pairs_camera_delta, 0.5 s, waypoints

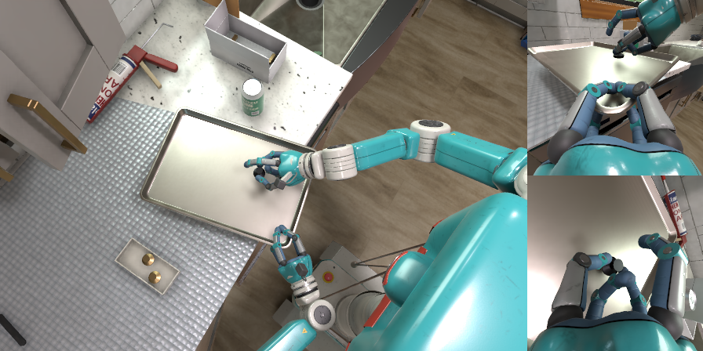R -7 -10 1019, -80 9 59, 13 -94 31, 18, tips 0 -16 123, 48 0 123, 0 16 124, 17 0 84. L 40 134 1002, -39 -89 24, 66 -46 -60, 7, tips 0 7 122, 3 0 121, 0 -13 122, -14 0 122. Camera 1063, 1 -31 -95

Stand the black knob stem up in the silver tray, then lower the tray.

R: position x=+0 y=+4 z=+10 grip=-15 thumb thumb_x=+0 thumb_y=+9 thumb_z=-4 index index_x=+0 index_y=+0 index_z=+0 middle middle_x=+0 middle_y=-12 middle_z=-6 ring ring_x=+0 ring_y=+0 ring_z=+0 | L: position x=+0 y=-1 z=-2 rotation rx=+1.7 ry=-1.4 rz=+0.4 grip=-7 thumb thumb_x=+0 thumb_y=-25 thumb_z=-20 index index_x=-31 index_y=+0 index_z=-30 middle middle_x=+0 middle_y=+34 middle_z=-29 ring ring_x=+34 ring_y=+0 ring_z=-28
